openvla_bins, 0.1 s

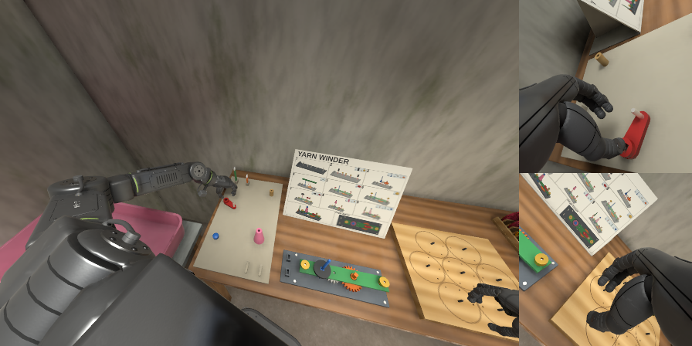R 495 306 379, 0 69 72, 7 -72 69, 33, tips 12 16 104, 20 62 105, 5 62 105, -9 34 55, -18 33 50. L -142 98 770, 1 70 71, -92 28 -26, 35, tips 13 -16 104, 20 -63 105, 5 -63 105, -8 -34 55, -18 -33 50. Base. Camera 699, 0 -70 -72

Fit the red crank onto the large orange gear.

128 128 128 128 128 128 106 128 128 128 128 128 128 128 128 128 128 128 128 128 128 128 128 128 128 128 128 128 111 128 128 128 128 128 128 128 128 128 128 128 128 128 128 128 128 128 128
